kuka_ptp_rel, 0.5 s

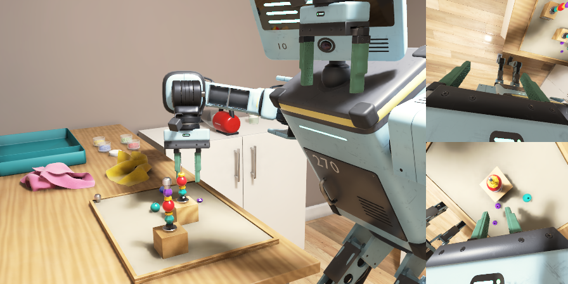R joints 132 47 -88 118 -81 83 -170, 464 -155 96, 10 19 -98, 88 -47 0, 35. L joints 17 139 56 101 145 -103 50, 362 237 362, 0 0 -100, 0 -100 0, 110. Torso joints 337. Base. Camera 835 784 445, -41 -88 -25, -90 43 -3

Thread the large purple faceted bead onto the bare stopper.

R: PTP_REL {A1 -22.03, A2 -1.54, A3 21.19, A4 1.44, A5 -9.97, A6 11.34, A7 -2.31}
L: PTP_REL {A1 -0.28, A2 -0.27, A3 0.11, A4 0.36, A5 -0.20, A6 0.16, A7 0.17}
SET_torso({t1 2.0})
